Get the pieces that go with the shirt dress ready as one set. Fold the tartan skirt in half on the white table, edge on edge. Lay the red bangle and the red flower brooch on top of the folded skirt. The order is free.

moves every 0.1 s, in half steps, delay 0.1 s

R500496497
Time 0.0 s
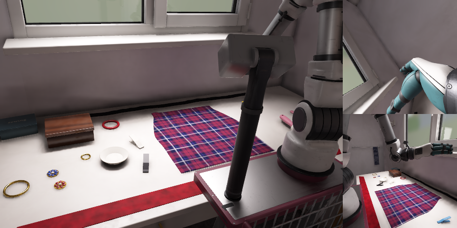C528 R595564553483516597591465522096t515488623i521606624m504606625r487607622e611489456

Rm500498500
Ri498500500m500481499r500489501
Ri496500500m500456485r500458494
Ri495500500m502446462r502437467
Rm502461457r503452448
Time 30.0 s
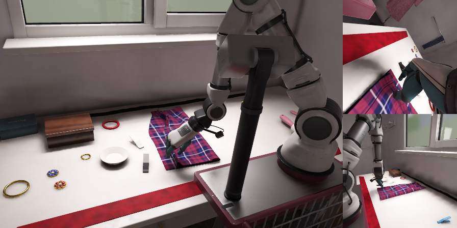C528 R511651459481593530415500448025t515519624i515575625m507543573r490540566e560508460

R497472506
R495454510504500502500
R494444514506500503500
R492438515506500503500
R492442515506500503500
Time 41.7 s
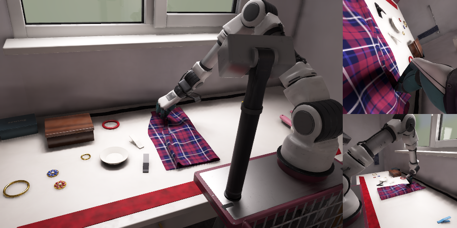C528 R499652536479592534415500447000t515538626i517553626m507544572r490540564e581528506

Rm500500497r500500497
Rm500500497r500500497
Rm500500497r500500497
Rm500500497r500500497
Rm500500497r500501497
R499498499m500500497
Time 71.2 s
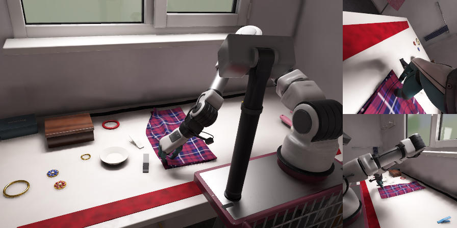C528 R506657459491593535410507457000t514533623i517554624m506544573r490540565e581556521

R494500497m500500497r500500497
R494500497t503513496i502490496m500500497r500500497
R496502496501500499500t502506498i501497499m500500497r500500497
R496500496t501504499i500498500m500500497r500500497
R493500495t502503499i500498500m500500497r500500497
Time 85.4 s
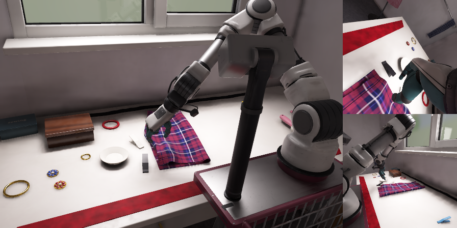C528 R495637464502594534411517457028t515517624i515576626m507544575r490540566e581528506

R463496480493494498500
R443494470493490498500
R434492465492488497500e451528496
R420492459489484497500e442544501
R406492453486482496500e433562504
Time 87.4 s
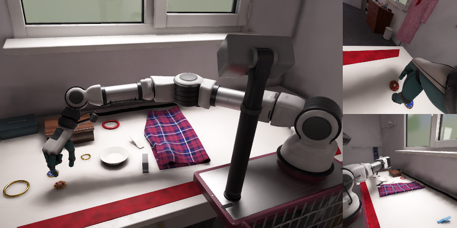C528 R418649424507600496449500414028t515517624i515576626m507544575r490540566e519591469

R500502497500500500500
R503496500
hold
R500498497
R499504490
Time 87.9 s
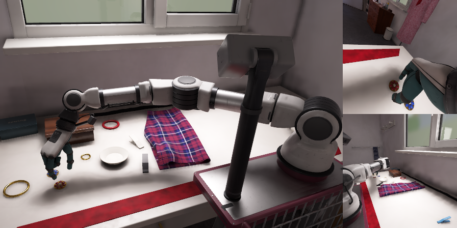C528 R418649424507600496448500414028t515517624i515576626m507544575r490540566e519592468

R497512481
R495518480499500501500
R497524481
R499524490
R502522493
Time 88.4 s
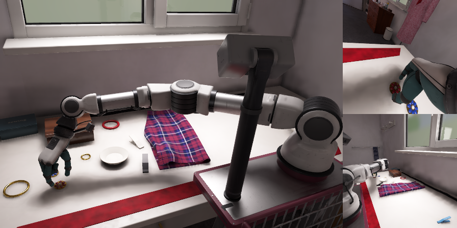C528 R416655420507600495449499414028t515517624i515576626m507544575r490540566e517595465

R501516499
R501510499
hold
hold
Rt500501500
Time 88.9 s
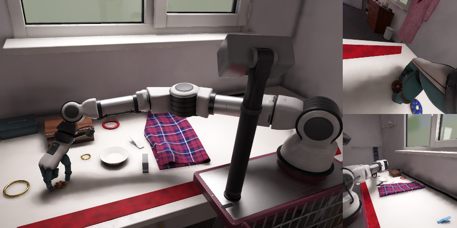C528 R416658420507600495448499414027t515517624i515576626m507544575r490540566e517597464

hold
hold
hold
R504496499
hold
hold
R503496500
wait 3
R501500499
hold
R503502497
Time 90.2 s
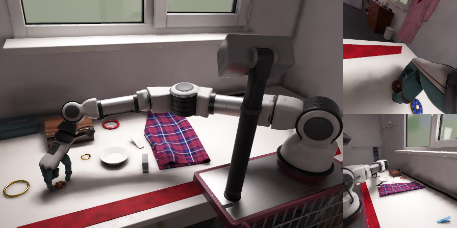C528 R416658421507600495448499414028t515517624i515576626m507544575r490540566e517597465

hold
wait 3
Rt500505500i500494500
hold
Ri500494500
Rt500504500i500494500
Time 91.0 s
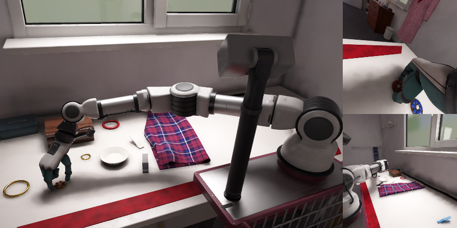C528 R417658420507600495448499414023t515520624i515572626m507544575r490540566e518597465

Rt500504500i500494500
R503502500t500504500i500493499
Rt500504500i501492499
Rt501500500i500497499
Rt500504499i501494498m500500499r500500499
Rt500505499i501493498m500500497r500500497
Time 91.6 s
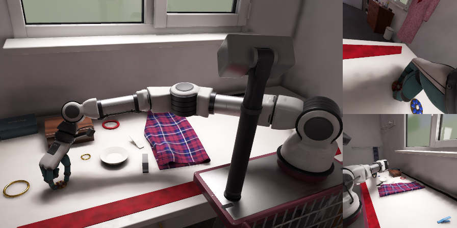C528 R417658420507600495448499414018t515523624i515568625m507544574r490540566e518597465

hold
Ri501494499m500500497r500500497
Rm500500497r500500497
hold
Rm500500497r500501498
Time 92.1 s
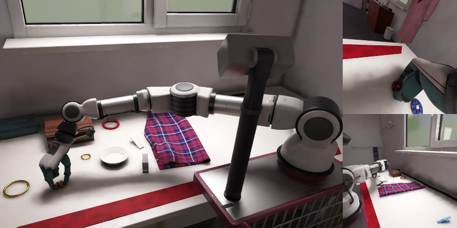C528 R417658420507600495448499414018t515523624i515567625m507544568r490541560e518597465

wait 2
R501496499
R501492499
R503482500
R503472500t501506499m500500499r500501499
R503460500501500501500
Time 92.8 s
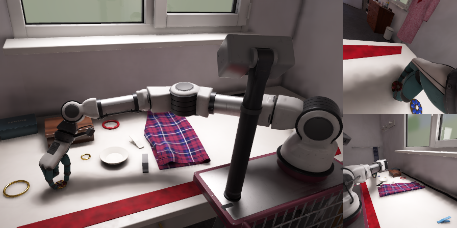C528 R417656421507600495448499414018t515522624i515567625m507544567r490541560e518595465

R504450499501498501500
R511440506500498503500
R522436515501498504500
R542446532503498506500
R561462544503496506500e552472596
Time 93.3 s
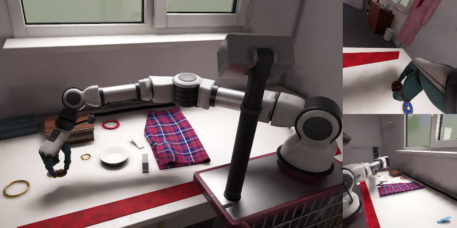C528 R419643423504600496450499414018t515522624i515567625m507544567r490542559e522585474

R576480558503496506500e563482605
R581490559501496504500e567486601
R582494561501496504500e570486593
R582496561501496504500e574488584
R582496561501496504500e575490577
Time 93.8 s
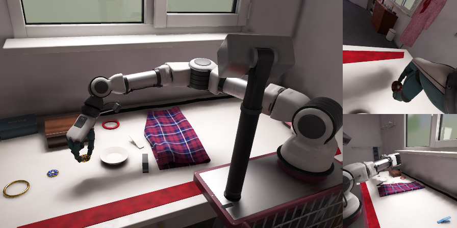C528 R440640439499600499453498412018t515522624i515567625m507544567r490542559e539581500

R581498559501496504500e576492572
R579498558503496503500e576494563
R579498561503496503500e579496561
R579496561501496504500e581496557
R580496562501496504500e585498552
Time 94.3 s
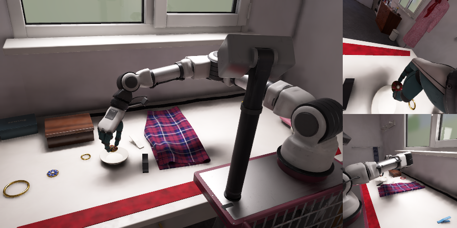C528 R459640454495600500456498410018t515522624i515567625m507544567r490542559e560579517

R579496558503496503500e584500548
R579498558503496503500e587502543
R581498559503496503500e590504540
R578498559501498504500e590506534
R579498561501498504500e593508532
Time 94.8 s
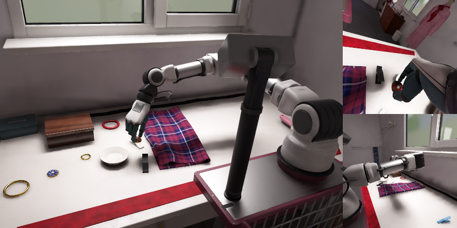C528 R481640471490599502459498409018t515522624i515567625m507544567r490542559e584579528

R578498559503496503500e591508526
R578498559503496503500e591510520
R582498561503496503500e597512518
R581498559501496504500e596514513
R578500559501496504500e593516508
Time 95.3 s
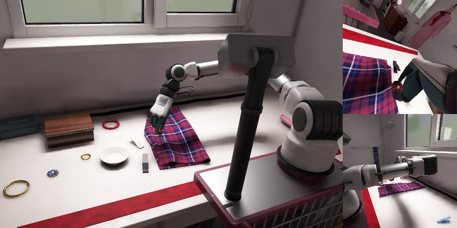C528 R502640487486599503462498408018t515522624i515567625m507544567r490542559e609581534

R571510555504496504500e586522503
R564524547504496504500
R545540532503496503500
R526550520503498503500
R511552506501498501500
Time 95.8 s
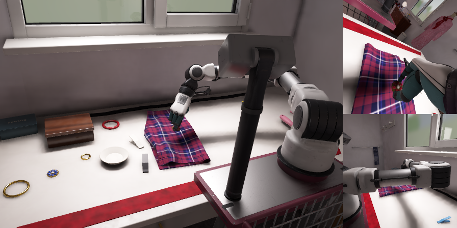C528 R516648498481598505465498406018t515522624i515567625m507544567r490542559e625588534

R504546502501498501500
R499532499
R499520499e500520500
R500510497
hold
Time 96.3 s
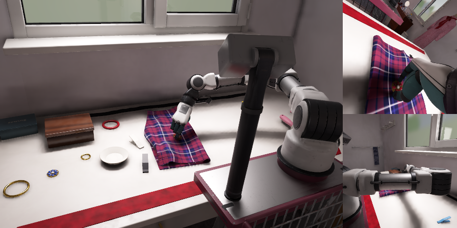C528 R517656499480598505466498406018t515523624i515567625m507544567r490542559e626594534

Rt500504499
Ri500495499r500500501
Rm500500501
Rt500504500r500499501
R497498497
R494500497
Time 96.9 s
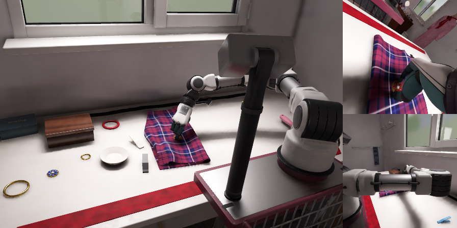C528 R517656499480598505466498406018t515522624i515566625m507544567r490541560e626594534

hold
hold
hold
R500496497i501496499m500500501r500500501
Rt500501500i500501500m499500502r500500503
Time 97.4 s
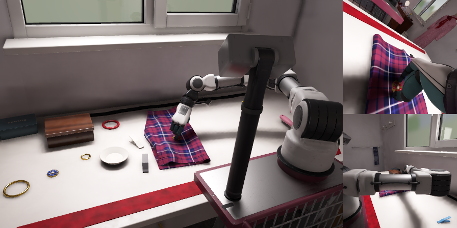C528 R516656498480598505466498406018t515522625i515566625m507544567r490541560e626594534

R499496499t500497500i500508500m500498504r500499505
R499494499t500495500i500509500m500498504r500499505
R499484499i500508500m500499503
R500472497m500502503
R500460497i500501500
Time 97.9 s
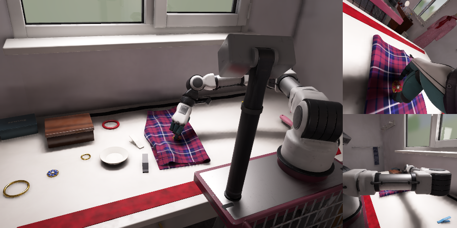C528 R516654498480598505466498406026t515518625i515576625m507542572r490540566e626592534

R500450497
R499448499
R499454499e501484499
R499472499
hold
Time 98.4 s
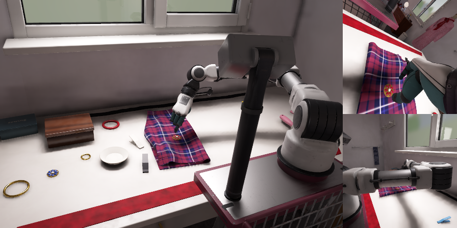C528 R516642498480598505466498406028t515517625i515576625m507544574r490540566e626586534

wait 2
Ri500501500
Rt500493501i499509501
Rt500483501i499519501
Rt500476499i500523499
Rt500479497i501519497
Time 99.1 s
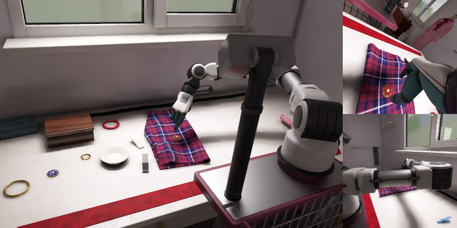C528 R516642498480598505466498406054t515501626i514596626m507544574r490540566e626586534

hold
Rt501494499
hold
hold
hold
R483494505501500501500t500516501i500488502
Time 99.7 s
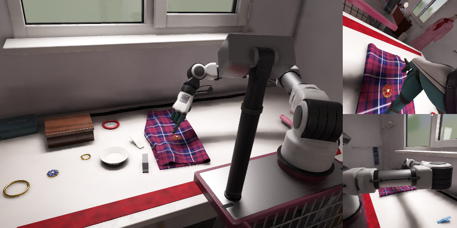C528 R516642498480598505466498406072t515488623i515606624m507544574r490540566e626586534

R463490512501502504500t500517500
R442484520503504506500t500514497i500488500
R434482525503504506500t500509492i500489491
R422480530504504507500t500511484i500488486
R419480533504504507500t500510486i501489484e436502498
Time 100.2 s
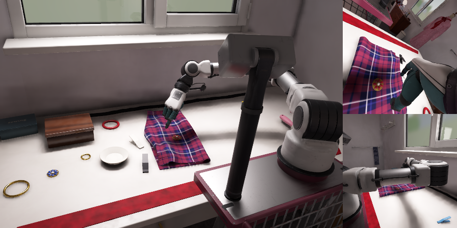C528 R502639505476597507463498407037t516511615i515583617m507544574r490540566e615585534

R415478534504504507500t501511491i502490491e431504495
R415478534504506507500t500506498i500499499e431502495
R413480535504506507500t500503499i500497499m500500499r500500499e430502491
R413484535505506509500t500502500i500495499m499500500r500501500e430504488
R415494534505506509500i500499498r500501500e428508486
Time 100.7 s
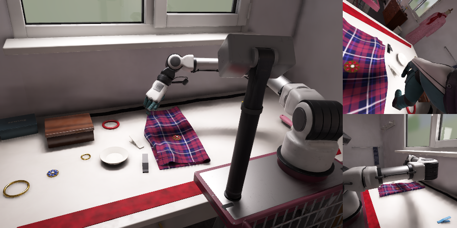C528 R479635514471595511459498409022t516521607i516573608m506544574r490540566e597586532

R415504534507506507500t501502500i501497500r500500501e429514484
R415514534505504506500i500498500r500499500
R416522533504504507500t500499499i501496499m501500499r500500499
R419530533504504507500t500501500i500499500m501500500r500500499
R423534531505506509500t500501499i500498499m500500499
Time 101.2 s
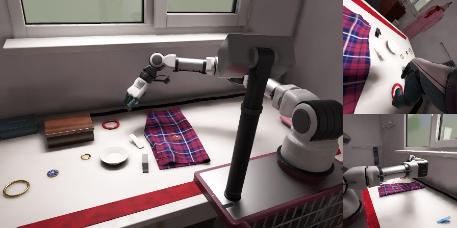C528 R457639524466593515456499410019t517523606i517570607m506544574r490541565e577591527

R432530526t500499500i500500501m500500501r500500501
R442526523505504506500t500500501
R455518516t500500501i500501500
R470512514503502503500t500501500
R483504505
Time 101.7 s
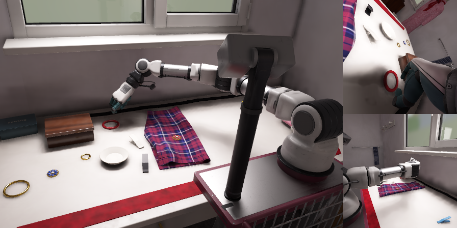C528 R443646529463591518454499411018t517524607i517570607m506544575r490541566e563595520

R494500500501502501500
hold
hold
hold
hold
R503496500
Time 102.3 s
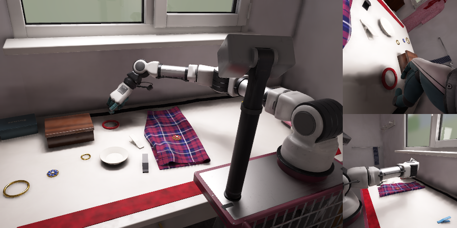C528 R442646530463591519453499412018t517524607i517570607m506544575r490541566e563596519

hold
hold
hold
R499514499
R497530500
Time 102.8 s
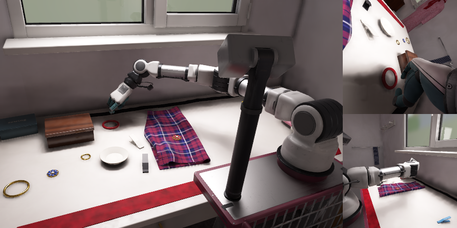C528 R443647530463591519453499412018t517524607i517570607m506544575r490541566e563596519

R496544501501498501500e490536492
R496546501
R497544500
R499538499500500500500
R501526499
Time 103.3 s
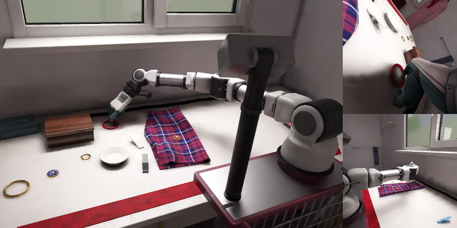C528 R442659530462591519454499411018t517524607i517570607m506544575r490541566e561604517

R501518499
hold
R500500497
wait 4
R501498499
hold
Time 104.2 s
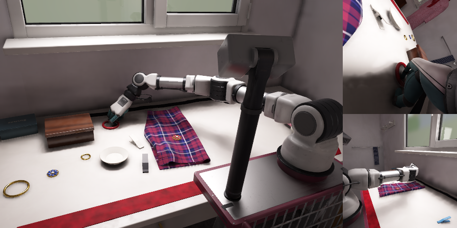C528 R442662530462591519454499411018t517524606i517570607m506544575r490541566e561605517

hold
R499500499
hold
R500498497i500500501
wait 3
Rt501505500i500495500
hold
Ri501495500
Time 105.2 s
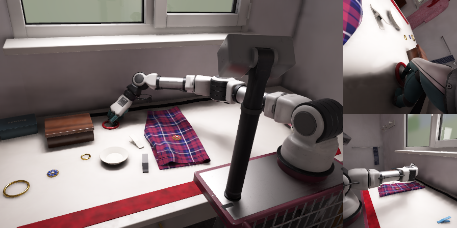C528 R442662530462591519454499411012t517527606i517566607m506544575r490541566e561605517

Ri500495500
Rt500502500
Rt500502500i500496500
Rt500503500i500496500
Rt500503500i500496500
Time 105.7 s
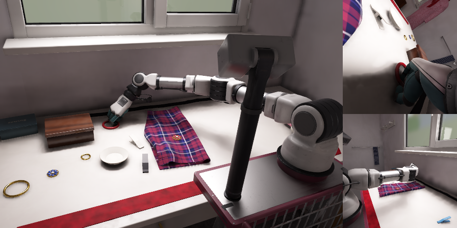C528 R442662530462591519454499411005t517531606i518560607m506544575r490541566e561605517

Rt500504500i500496501
Ri500496501
R500498500t500501500i500500501
Rt501502498i501497498m500500499r500500499
Rt501507496i501493496m500500497r500500497
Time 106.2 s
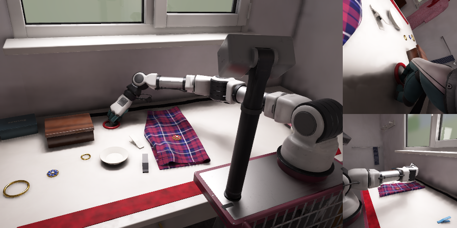C528 R442662530462591519454499411002t517534606i519558608m506544574r490541566e561605517

R501498499t502510495i502491495
Rt501506497i501494497m500500497r500500497
Rt501503499i501497499m500500497r500500497
Rm500500497r500500497
Rm500500497r500500497
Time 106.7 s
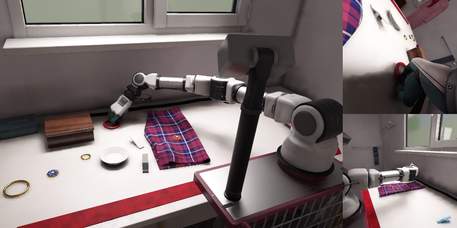C528 R442662530462591519454499411001t518534606i519557607m507544569r490541561e561605517

Rt500503498i500497498m500500497r500501497
R501494499
R501490499t500505498i500495498m500500497r500501497
R500482497
R500476497m500500497r500501498
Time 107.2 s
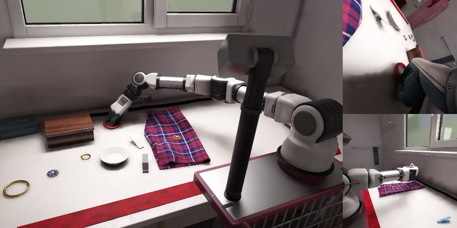C528 R442660530462591519454499411001t517534606i518557608m507544565r490542557e561604517

R500466500
R500458500
R501446499
R506434497
R523430498
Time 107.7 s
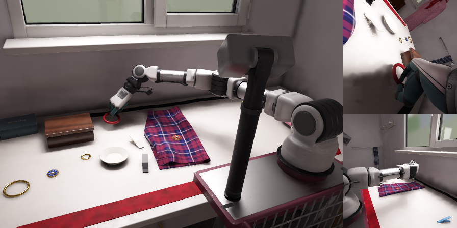C528 R442649530462591519454499411001t517534606i519557608m507544563r490543556e562597519

R548436500e556472533
R575454502i501495497m500501500e584482543
R589476500t501505498i501495498e598492543
R599492499
R599498499t501506497i501494497
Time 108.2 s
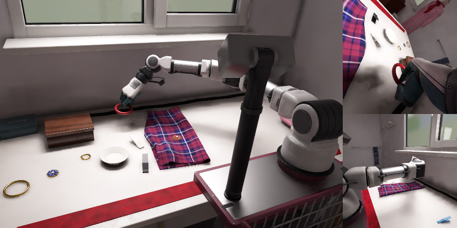C528 R460640531462590519454499411001t517534606i519557608m507545563r490543556e583592529

R602500502t502508497i502493496
R598500501t502509496i502492495e599504521
R596500499t502510495i502491494e597508515
R599500499t501508496i500491495r500501500e599506511
R599500499t501509495i500491494e597502506
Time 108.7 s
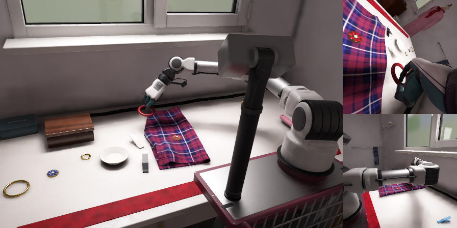C528 R486640531462590519453499411001t517535606i519557608m507545563r490543556e610591534

R600500501t502511495i501490494e598502501
R592510500e589510497
R581530500t502510495e578522494
R557548500t501508496i502491495e554530494
R531556499t500505498i501494497e529536496
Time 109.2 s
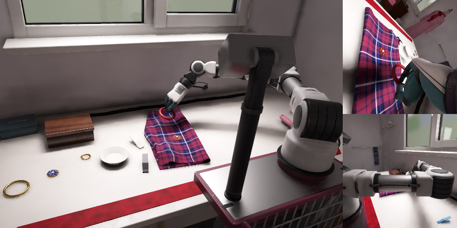C528 R509646532462590519454499411001t518535606i519556608m507545563r490544556e632595533

R511556498t500504498i501495497
R503550497
R500538497t501504498
R499528499
R499516499
